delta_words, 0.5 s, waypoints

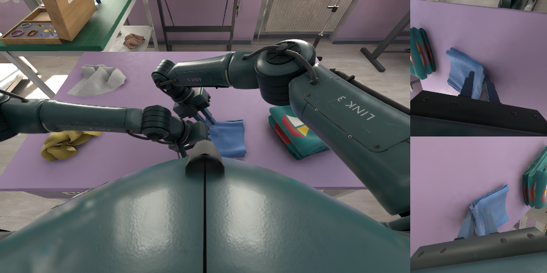R 12 463 356, 56 81 -15, 82 -57 0, 21. L 9 466 260, 56 82 16, -83 56 0, 21. Base. Head 0 57. Camera 1310, 0 84 54, 100 0 0

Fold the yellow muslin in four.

R left 46 up 14 tipleft 14 open 9 L left 46 up 15 near 1 tipleft 14 open 9
